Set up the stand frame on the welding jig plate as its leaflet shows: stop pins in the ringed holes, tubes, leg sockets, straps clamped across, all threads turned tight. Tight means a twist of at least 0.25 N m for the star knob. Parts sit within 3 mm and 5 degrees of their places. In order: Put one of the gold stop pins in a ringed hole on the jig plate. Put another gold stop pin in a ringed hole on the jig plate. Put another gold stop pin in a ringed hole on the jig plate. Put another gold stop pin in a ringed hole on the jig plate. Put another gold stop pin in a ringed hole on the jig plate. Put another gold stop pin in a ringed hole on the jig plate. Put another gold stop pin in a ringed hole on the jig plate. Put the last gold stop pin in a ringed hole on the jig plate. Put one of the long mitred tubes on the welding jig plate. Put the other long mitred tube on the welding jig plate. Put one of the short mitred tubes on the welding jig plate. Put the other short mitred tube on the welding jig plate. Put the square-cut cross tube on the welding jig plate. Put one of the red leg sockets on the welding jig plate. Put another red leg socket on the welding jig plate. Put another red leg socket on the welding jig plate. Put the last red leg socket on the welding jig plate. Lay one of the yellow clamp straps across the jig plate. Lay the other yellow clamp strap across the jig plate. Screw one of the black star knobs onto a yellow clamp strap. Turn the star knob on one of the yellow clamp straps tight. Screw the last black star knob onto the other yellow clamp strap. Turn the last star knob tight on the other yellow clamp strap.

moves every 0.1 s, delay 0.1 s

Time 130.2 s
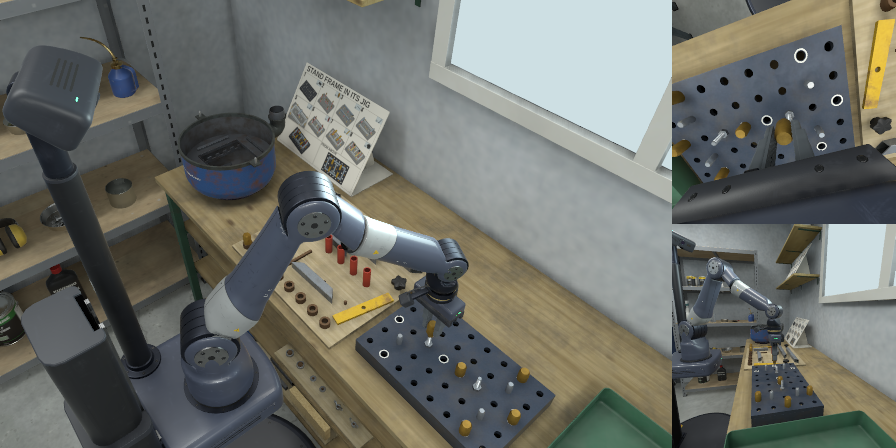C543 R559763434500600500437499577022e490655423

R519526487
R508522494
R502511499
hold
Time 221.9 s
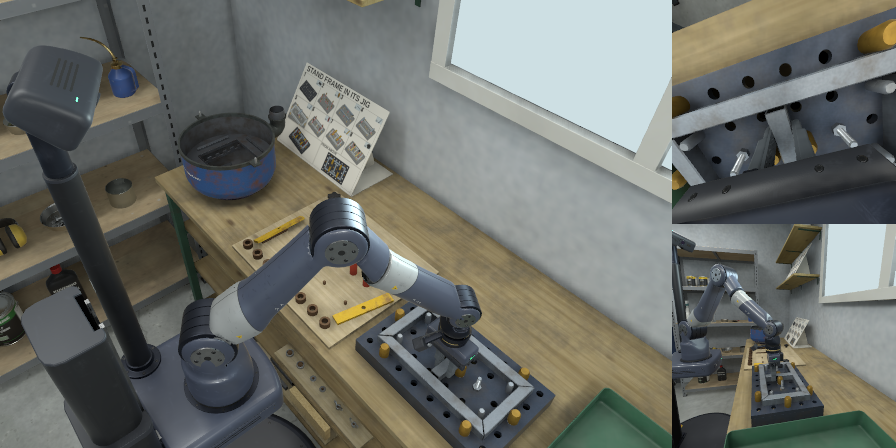C543 R561779423500600500437500578024e499663418

hold
hold
R500500500500500500515
hold
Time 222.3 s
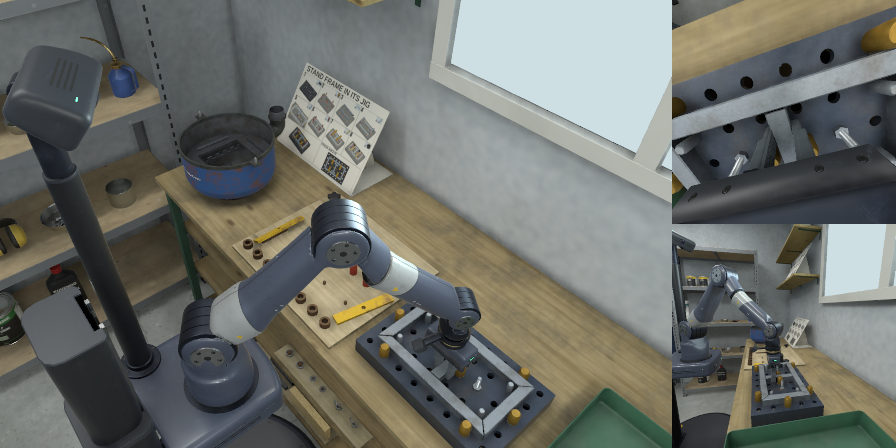C543 R561779423500600500437500578026e500663418

hold
hold
hold
hold
R499487500
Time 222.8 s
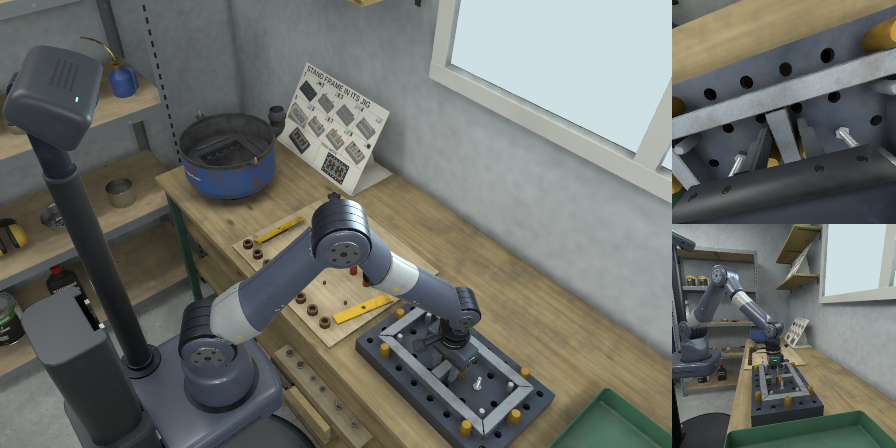C543 R561779423500600500437500578039e500663418

R499475500
R497473504
R494477510500500500496
R486484522
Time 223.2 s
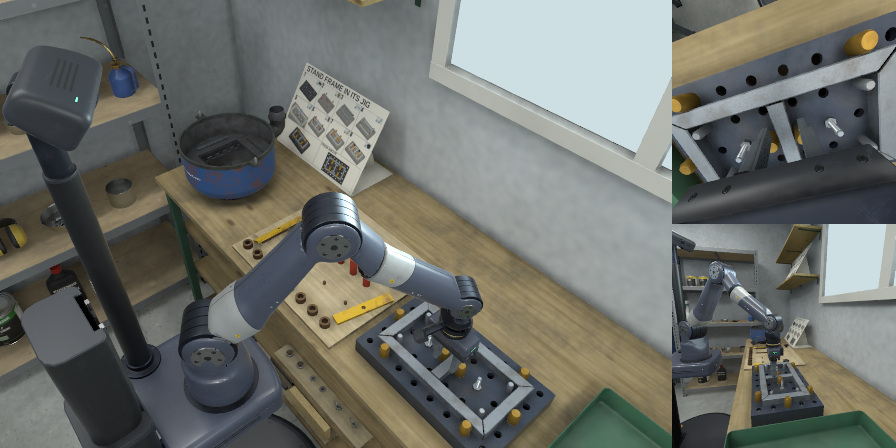C543 R559768426500600500437500578035e494658418

R479491534
R475496542
R474498545
R473500546
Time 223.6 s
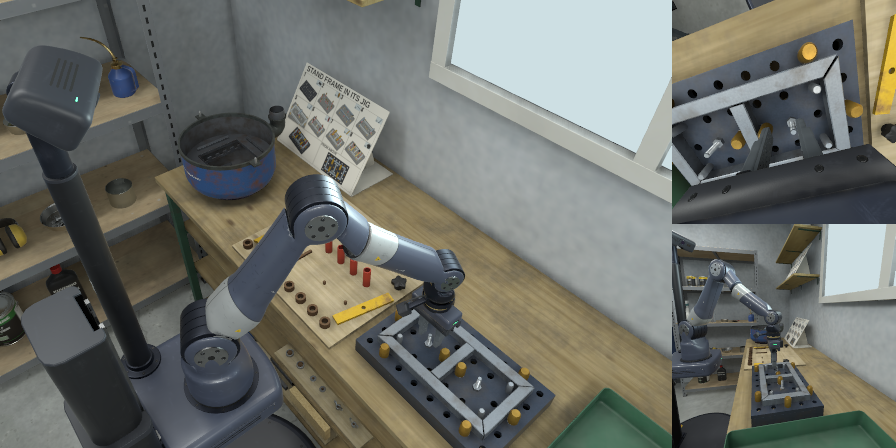C543 R550767443500600500437500578035e487654426

R474500544
R474499544
R474499545
R474499545
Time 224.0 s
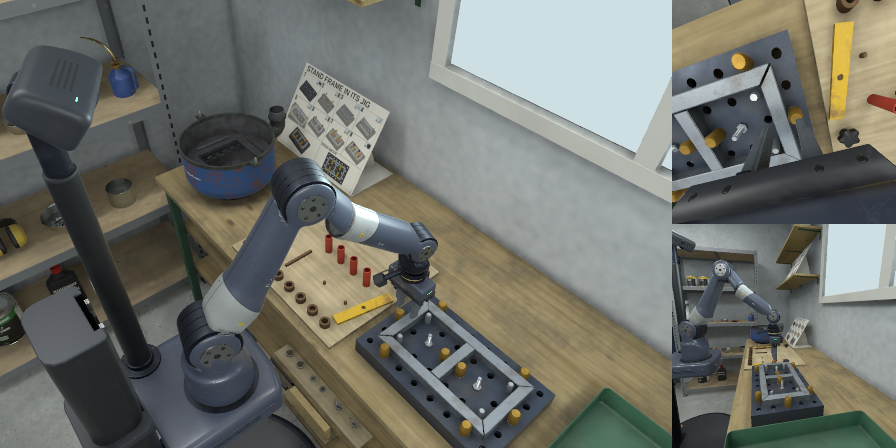C543 R539767463500600500437500578035e482653435

R474500544
R473500545
R474500544
R475500542
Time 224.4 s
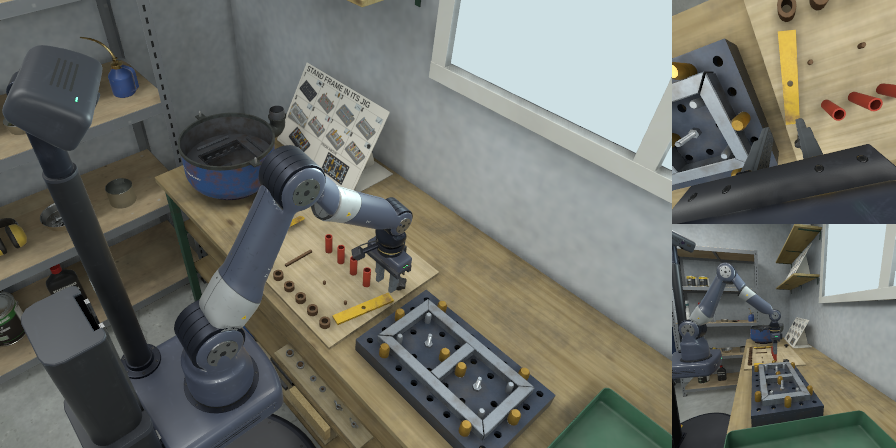C543 R527767483500600500437500578035e477653444

R477502539
R483505529
R489506519
R494504510
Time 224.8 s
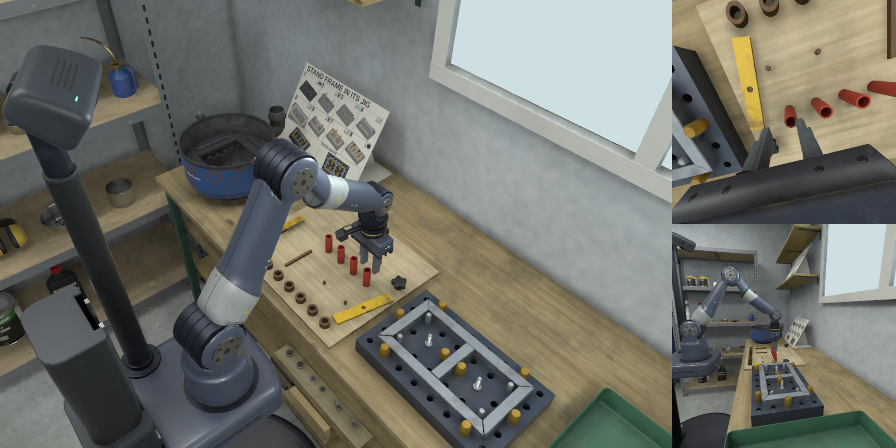C543 R520769496500600500437500578035e474655451

hold
hold
hold
hold
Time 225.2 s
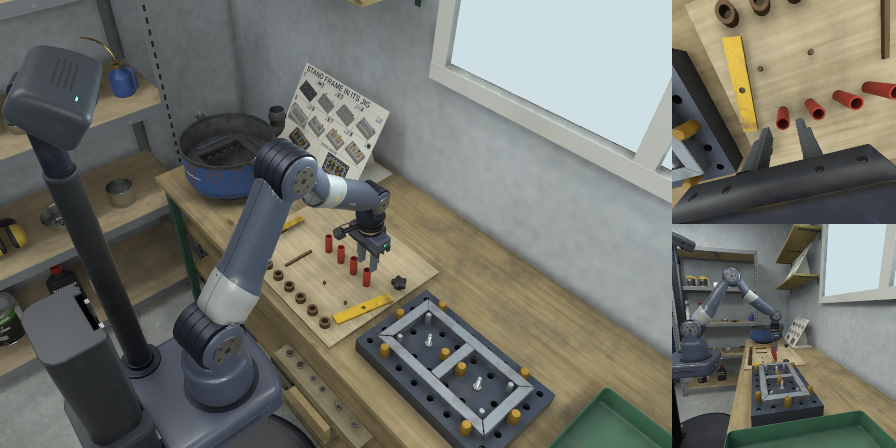C543 R519769497500600500437500578035e474656452

hold
R500499498
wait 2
R500500499
hold
R500501499
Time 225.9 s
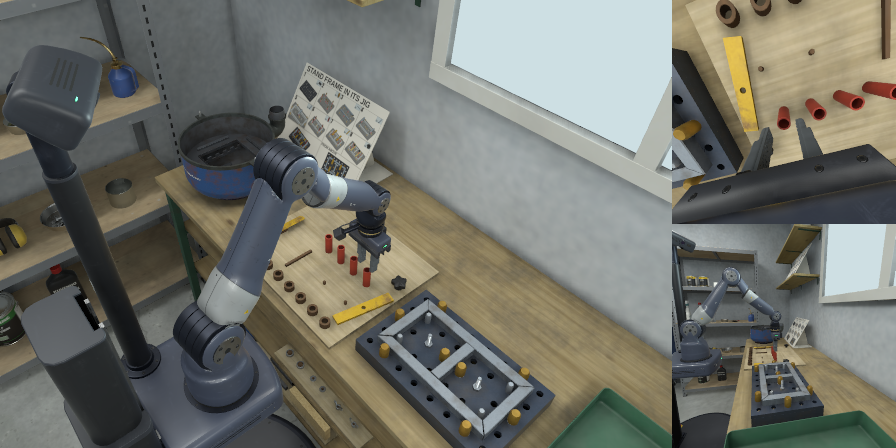C543 R519769497500600500437500578035e474656452

R500507499
R500514499
R500517499
R500517499
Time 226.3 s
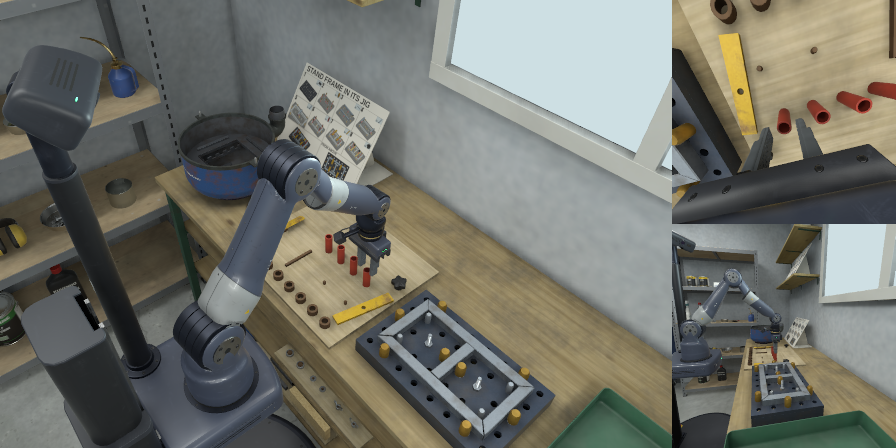C543 R520775497500600500437500578035e477658454

R500514499
R500510499
hold
hold
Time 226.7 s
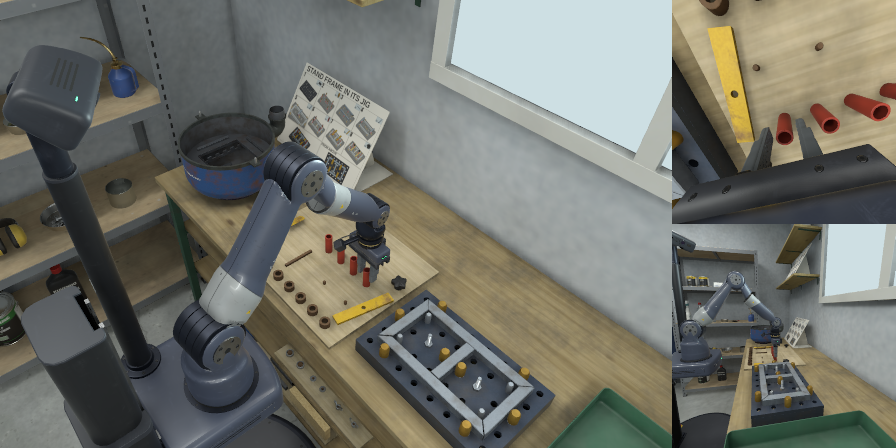C543 R520780497499600500437500578035e478660455

hold
R499499499500499499465
hold
hold
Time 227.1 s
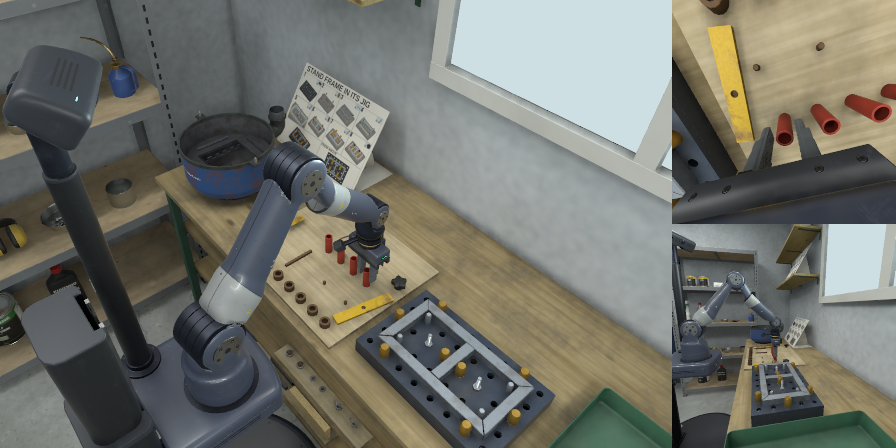C543 R519779497500600500436500577023e478660455

R500500499
hold
hold
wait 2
R500487499
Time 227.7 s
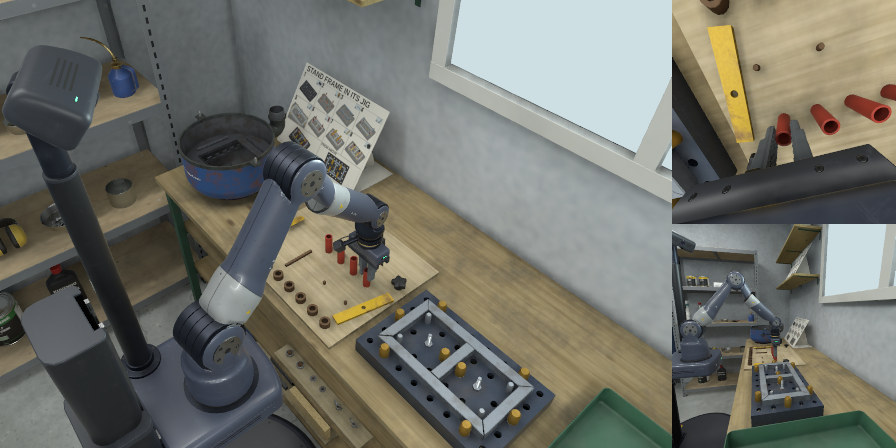C543 R520779497500600500436500577020e478660455

R501472498
R506461493
R513459485
R522465474
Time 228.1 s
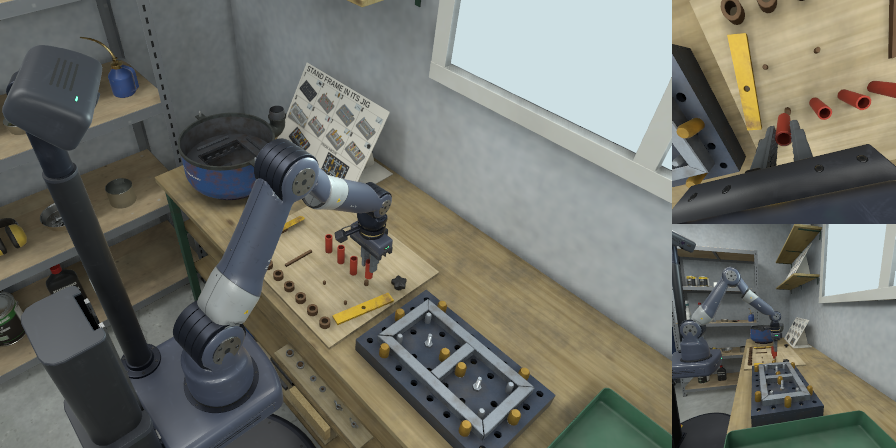C543 R522765494501600500436500577020e474654449

R530476465
R534487461
R536494460
R537498459
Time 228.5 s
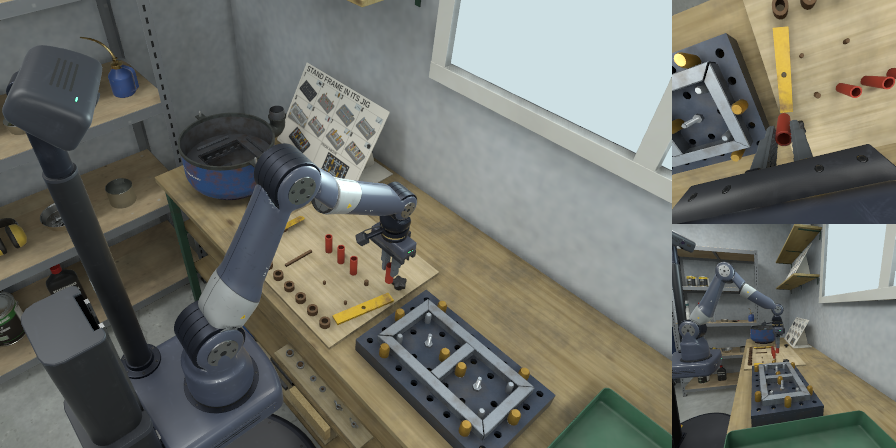C543 R537758477500600500436500577020e478652440

R536500459
R535499460
R536499460
R536500459
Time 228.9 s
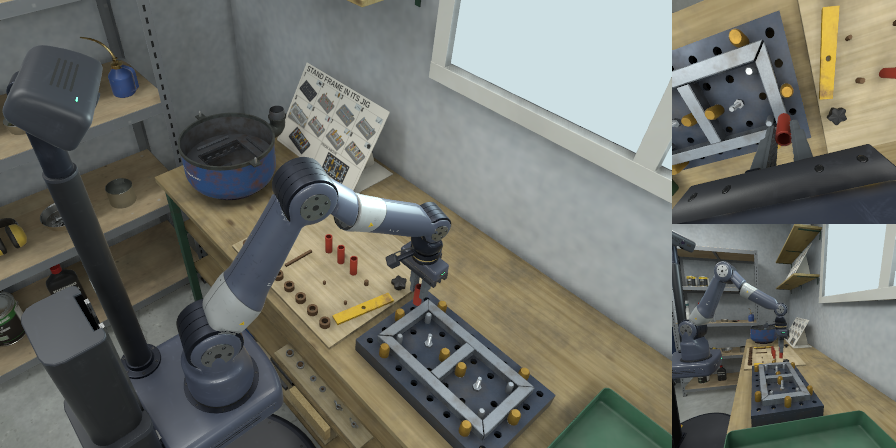C543 R553758460500600500436500577020e486655433

R535500459
R536499459
R535499460
R535499460
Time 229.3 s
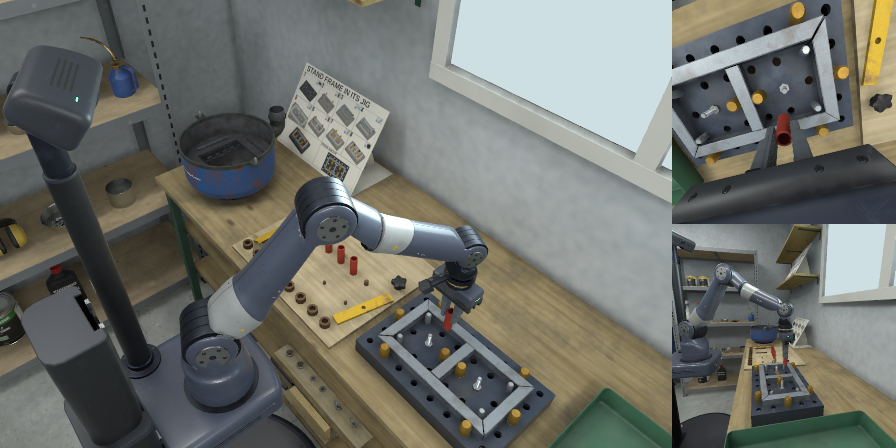C543 R568758442500600500436500577020e495660426

R536500459
R536500459
R536501460
R534501461
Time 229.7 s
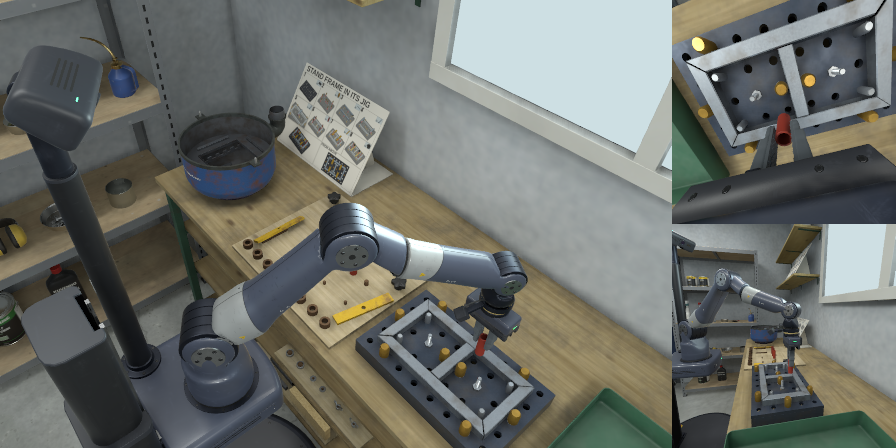C543 R585758424500600500436500577020e506670418

R531502465
R524504473
R515505482
R507503491
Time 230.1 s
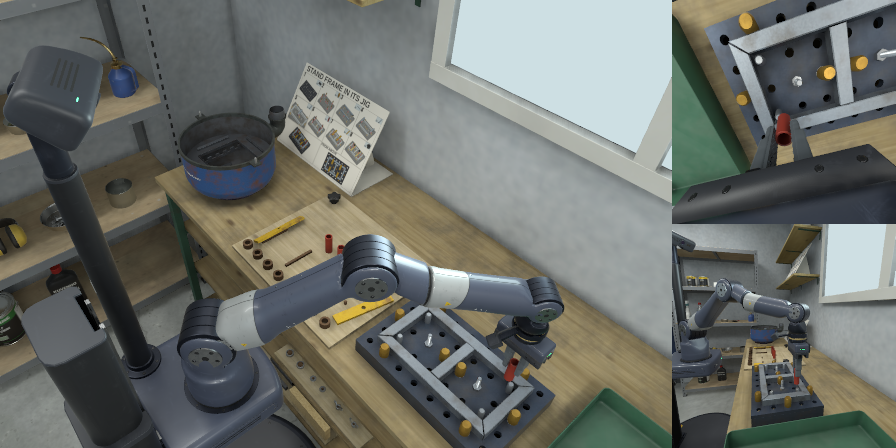C543 R596760412500600500436500577020e513681412

R501500497
hold
hold
hold
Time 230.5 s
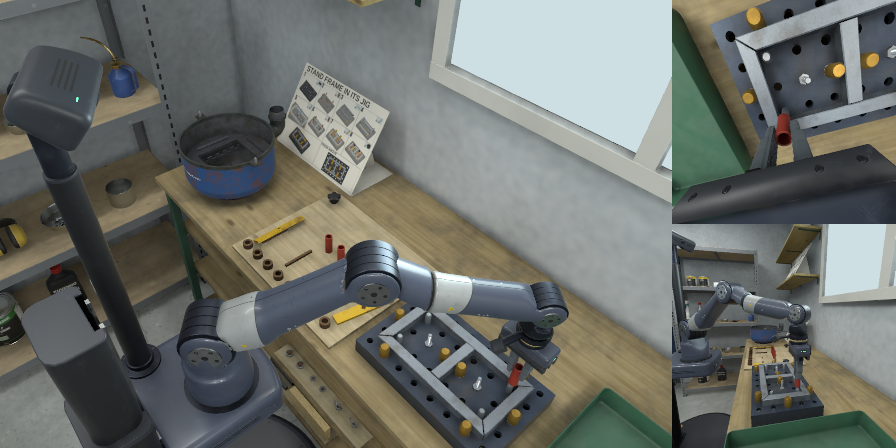C543 R596760411501600500436500577020e514682412

hold
R499499501
hold
R498498501
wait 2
